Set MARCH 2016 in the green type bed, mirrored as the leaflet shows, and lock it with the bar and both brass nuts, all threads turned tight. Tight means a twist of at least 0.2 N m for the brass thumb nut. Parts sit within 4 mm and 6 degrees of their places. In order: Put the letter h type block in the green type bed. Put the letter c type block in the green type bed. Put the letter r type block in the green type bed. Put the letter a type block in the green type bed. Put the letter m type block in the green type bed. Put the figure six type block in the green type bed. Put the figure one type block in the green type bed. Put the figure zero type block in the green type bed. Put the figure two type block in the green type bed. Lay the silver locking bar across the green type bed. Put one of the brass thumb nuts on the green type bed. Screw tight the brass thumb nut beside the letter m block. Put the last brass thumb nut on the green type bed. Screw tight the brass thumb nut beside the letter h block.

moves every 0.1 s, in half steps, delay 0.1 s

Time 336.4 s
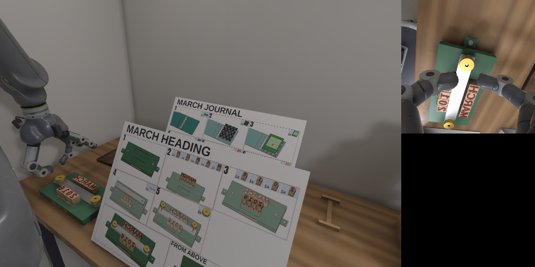C525 R392596387502600506528494596025t500474658i530623659m500523660r470624657e391443332

hold
hold
hold
hold
Rt500493507m500508507
Rt500474518m500529518
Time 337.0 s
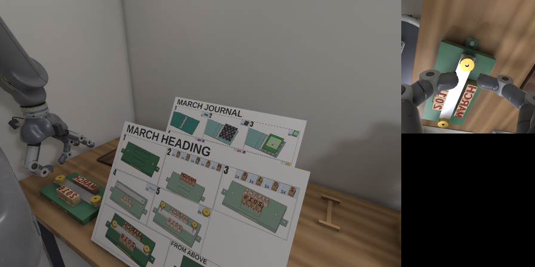C525 R392596387501600506523494597028t500473660i530623659m500525662r470624657e392442332

Rt500449520m500552519
Rt500444511m500556509
Rt500462501
Rt500480496m500517497
Rt500491497
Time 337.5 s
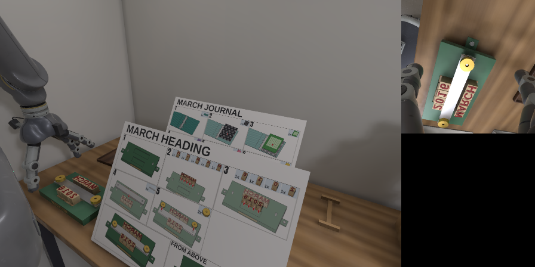C525 R392596387501600505523494597152t500413678i530623659m500589679r470624657e392442332

hold
Rt500501499i500502498m500497500
R500506500t500511500m500488500
R500514500
R502518501t500510499i500502498m500490499
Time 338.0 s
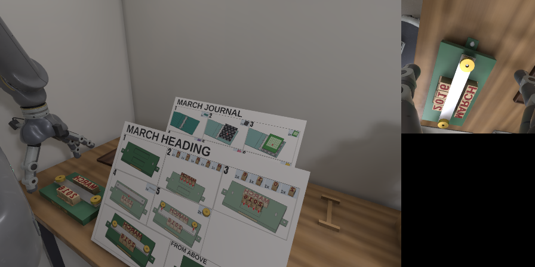C525 R392597387501600505523494597142t500416677i530622659m500581679r470624657e392443333

R502516501t500508499m500490499
Rt500507499m500489499
R499502497t500506500m500489500
Rt500507499m500488500
Rt500507499m500487500
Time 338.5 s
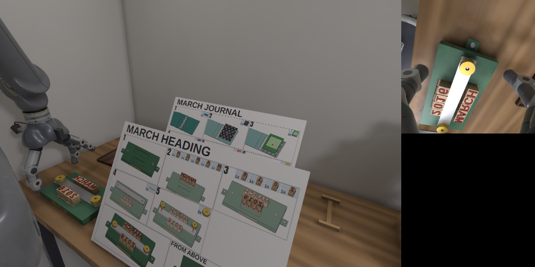C525 R392600387501600505523494597114t500427676i530622660m500565678r470624657e392445335

Rt500508500m500488500
Rt500508500m500488500
Rt500509500m500488500
Rt500510500m500488500
Rt500510500m500488500
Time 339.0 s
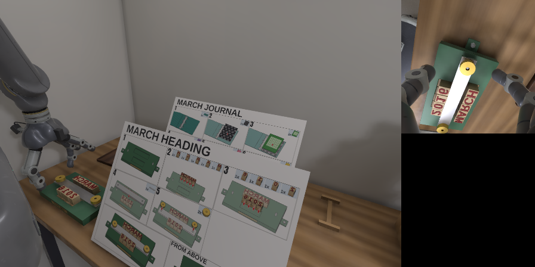C525 R392600387501600505523494597084t500438676i530622660m500546678r470624657e392445335

Rt500510500m500488500
Rt500509500m500489500
Rt500511500m500495500
Rt500512500m500496500
Rt500512500
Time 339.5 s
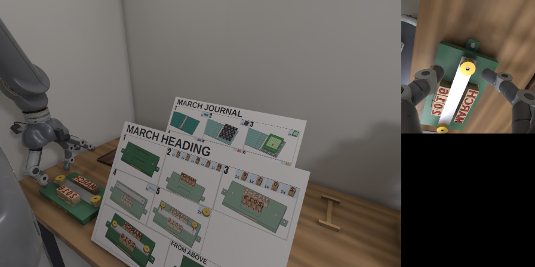C525 R392600387501600505523494597055t500453676i530622660m500531678r470624657e392444335

Rt500512500
Rt500502499m500496499
Rt500508498i500500499m500485496r500496504
R500502500t500505500i500503497m500501500r500501500
R500510500t500509499i500502498m500492498r500498502
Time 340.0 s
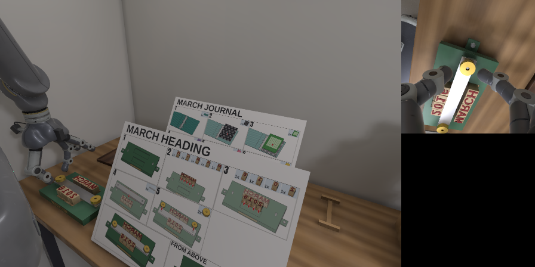C525 R392600387501600505523494597032t500466675i530619662m500522676r470624658e392445335

R502516501t500502501i500503497m500508502r500501499
R502518501i500503497r500502498
R502514501502502501500t500503501i500506495m500499502r500503497
R500506500t500504500m500497500
Rt500505500m500495500
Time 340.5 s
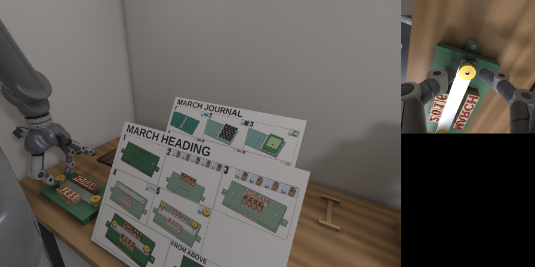C525 R393604387501600506524494597032t500470676i530620661m500525678r470622659e392447337

Rt500505500m500495500
Rt500505500
Rt500505500m500495500
Rt500506498i500499500m500490496r500502498
Rt500515494i500496503m500476489r500499501
Rt500523490i500493506m500465482r500495504
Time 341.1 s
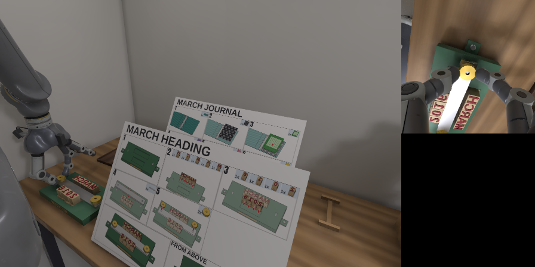C525 R393604387501600506524494597022t500475676i530623658m500521678r470621660e392447337

Rt500523490i500493505m500465482r500493505
Rt500524490i500494504r500492506
Ri500495503r500492505
R500502500500502500500i500499500r500492505
R500504500500512500500t500523490m500471486r500492505
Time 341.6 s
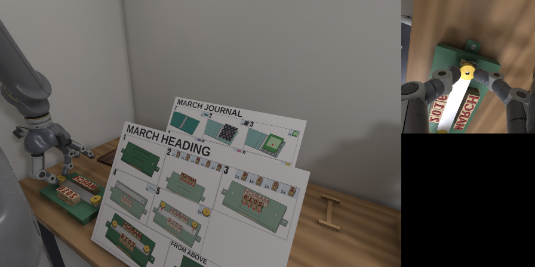C525 R393604387501600506524494597016t500477675i530606671m500516676r470611668e392447337

R500506500498522499500t500520492m500471486r500492504
R500508500498530499500t500513494m500473487r500494503
R499510497500536500500
R498510499500540500500t500512495m500473486r500496502e467516489
R498510499500540500500t500513494i500506496m500472485r500496502
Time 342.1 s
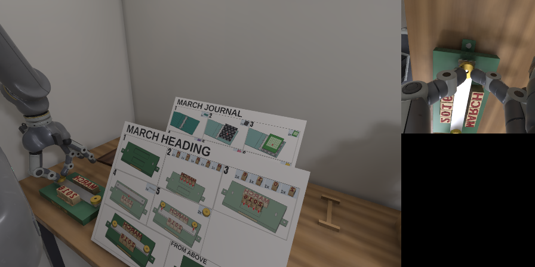C525 R393603387503600506545494589004t500486672i530603674m500513675r470600674e388447335

R498510499501538498500
R498510499500534500500i500505497r500497501
R498512499500530500500
R498512499500522500500
R498512499500512500500
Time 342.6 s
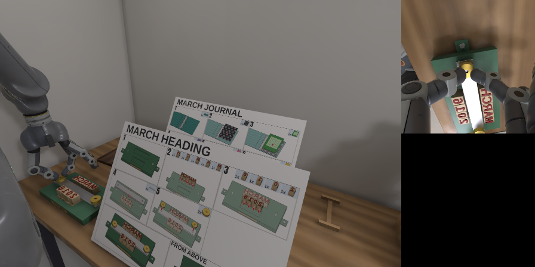C525 R393602387504600504570494571005t500485672i530606672m500513676r470595676e382450332

hold
hold
R496512498501504498500t500513495i500501499m500473486r500501500
Rt500504499i500505496m500486493r500511494
Rt500491503i500514489m500505500r500517491
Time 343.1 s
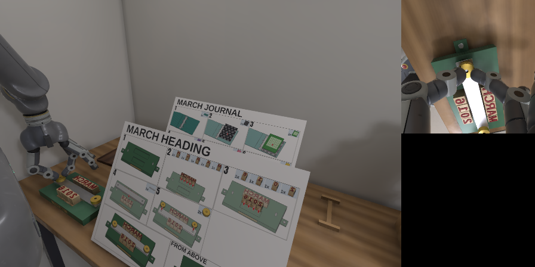C525 R393602387504600504573494568005t500485672i530607671m500514676r470595676e381450332

Rt500484504m500514502r500522487
Rt500482505m500516503r500519487
Rt500479505i500507494r500513490
R496512498t500477506m500504501
Rt500476506i500504497
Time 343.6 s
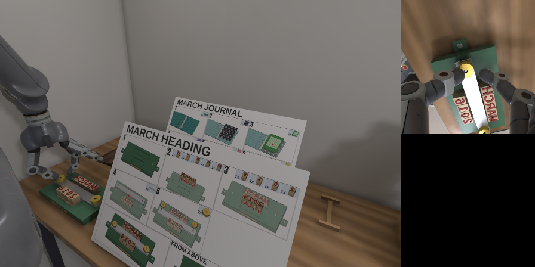C525 R393602387505600504574494567023t500482672i530617664m500528678r470622659e381450332

Rt500493502
Rt500504500i500505496
Rt500507499i500505496
Rt500506499i500505496
hold
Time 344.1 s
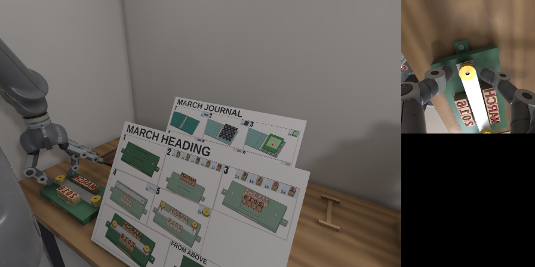C525 R393604387505600504574493567039t500466677i530621660m500529678r470623658e380451332

R500492500
R500478500
R500470500
Re522480501
R501496498e537484515
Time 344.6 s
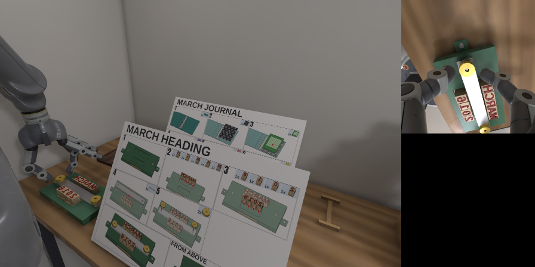C525 R393600387505600505574493567036t500469676i530624657m500529678r470623658e381449330

Re538488518
Re534490516
Re534490516
Re532492517
Re531494514
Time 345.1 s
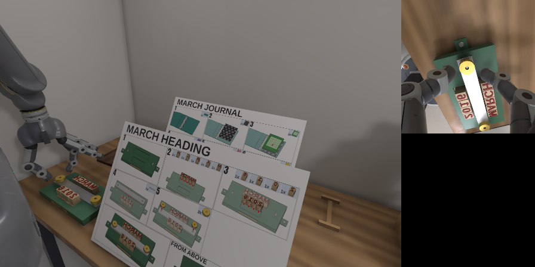C525 R393599387505600505574493567036t500469676i530624657m500529678r470623658e391445334

R502480501501504503500t500492500m500508500
R505446503504508505500t500483500m500517500
R514420508515524510500
R526408512526544519500
R533408515533554520500
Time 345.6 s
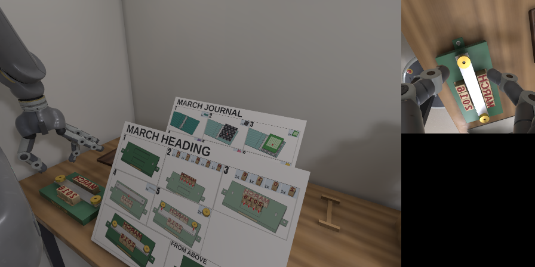C525 R394589388501599510580493559062t500457676i530624657m500542679r470623658e399436329

R532414517534554516500
R525422516533550511500
R518440512527540505500
R511458508521530502500e476488448
R506478506513516500500e483496473
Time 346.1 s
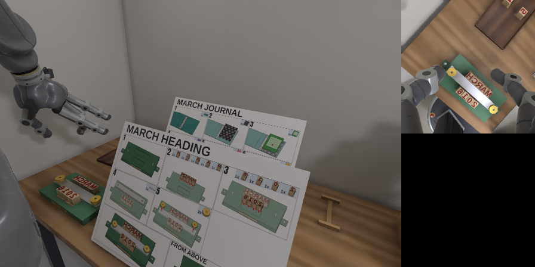C525 R401566393499592539599495514070t500452676i530624657m500545678r470623658e405423307

hold
hold
hold
R500500500
hold
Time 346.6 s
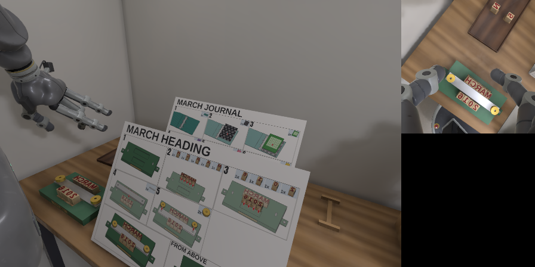C525 R402564394502589545600494506070t500452676i530624657m500545678r470623658e403422304

hold
hold
hold
hold
hold
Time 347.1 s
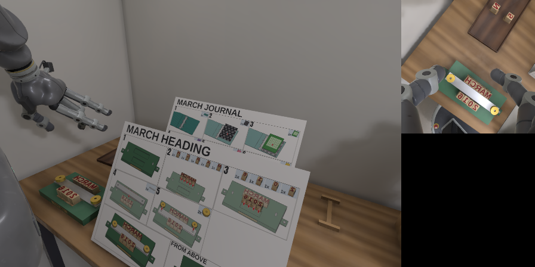C525 R402563394502589545600494507070t500452676i530624657m500545678r470623658e403422304

hold
hold
hold
hold
hold
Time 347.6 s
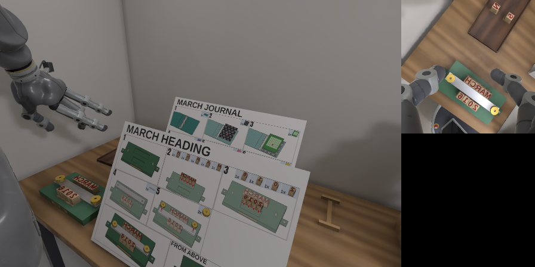C525 R402564394502589545600494507070t500452676i530624657m500545678r470623658e403422304

done
